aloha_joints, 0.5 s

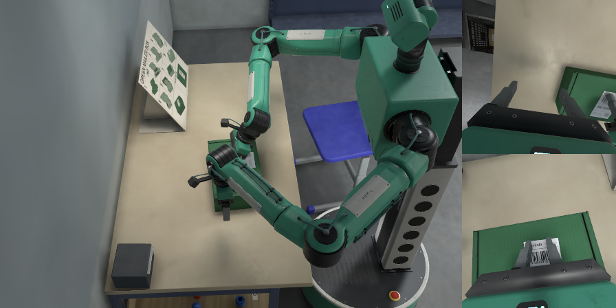R joints 79 23 -97 106 -135 77 -94, 606 -19 97, 53 4 -85, 8 -100 0, 30. L joints 82 45 -82 96 85 -94 55, 615 243 178, 0 1 -100, 7 -100 -1, 90. Torso joints 684. Base. Camera 593 1193 1441, 0 -68 -74, -100 3 -3
[1.437, 0.779, -1.428, 1.682, 1.479, -1.635, 0.966, 0.82, 1.384, 0.408, -1.701, 1.852, -2.362, 1.351, -1.644, 0.28, 0.684, 0.000, 0.000, 0.000]

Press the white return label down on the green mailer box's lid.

[1.439, 0.782, -1.427, 1.690, 1.480, -1.637, 0.972, 0.82, 1.436, 0.501, -1.666, 1.939, -2.257, 1.374, -1.687, 0.37, 0.684, 0.000, 0.000, 0.000]
